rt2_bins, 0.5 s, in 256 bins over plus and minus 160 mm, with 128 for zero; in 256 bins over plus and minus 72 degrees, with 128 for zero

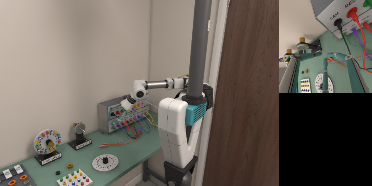R 589 -148 159, 54 32 -78, -66 -41 -63, 19, tips 0 -23 199, 11 7 200, -11 6 199. Base. Camera -272 614 716, 61 -74 -29, -77 -64 2

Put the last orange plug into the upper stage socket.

0 128 166 78 120 139 175 227 128 128 128 128 128 128 128 128 128 128 128 128
